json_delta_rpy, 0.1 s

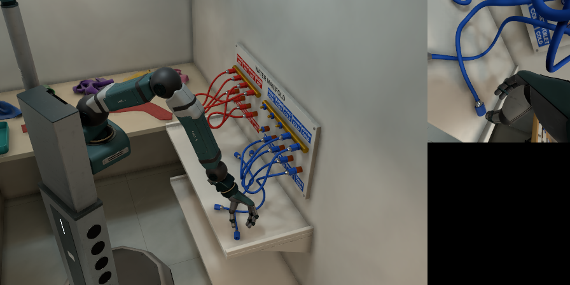R 281 -524 839, -34 -24 -91, 83 -52 -18, 40, tips 15 19 125, 21 74 125, 4 75 126. Base. Camera -603 -1246 2046, 58 56 -59, 70 -72 0

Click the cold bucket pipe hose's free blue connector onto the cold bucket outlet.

{"arm": {"position": {"x": -0.8, "y": 1.0, "z": 0.3}, "rotation": {"roll": -2.5, "pitch": -2.5, "yaw": -0.9}}}
